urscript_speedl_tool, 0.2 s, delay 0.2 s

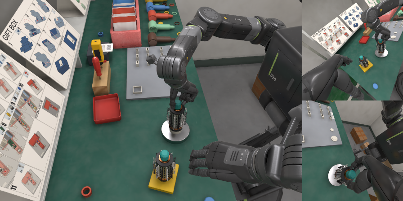R 76 654 576, -16 97 -16, 71 23 67, 33, tips 15 23 124, 24 71 125, 6 71 125, -10 42 57, -22 41 52. L 145 506 249, 8 98 16, 89 0 -45, 96, tips 15 12 123, 21 -106 124, 4 -106 125, -13 -107 122, -28 -104 102. Base. Camera 840, -3 74 67, 100 3 0

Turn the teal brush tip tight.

speedl(in_tool([0.002, 0.005, -0.002, -0.01, -0.47, -2.08]), a=5) # right
rq_move(166) # right
set_thumb([0.000, 0.000, 0.000]) # right
set_index([0.000, 0.005, 0.000]) # right
set_middle([0.000, 0.000, 0.000]) # right
set_ring([0.000, 0.000, 0.008]) # right
set_little([0.004, -0.001, 0.007]) # right
speedl(in_tool([0.000, 0.000, 0.000, 0.00, 0.00, 0.00]), a=5) # left
rq_move(0) # left
set_thumb([0.000, 0.000, 0.000]) # left
set_index([0.000, 0.000, 0.000]) # left
set_middle([0.000, 0.000, 0.000]) # left
set_ring([0.000, 0.000, 0.000]) # left
set_little([0.000, 0.000, 0.000]) # left
set_base([0.000, 0.000, 0.00])
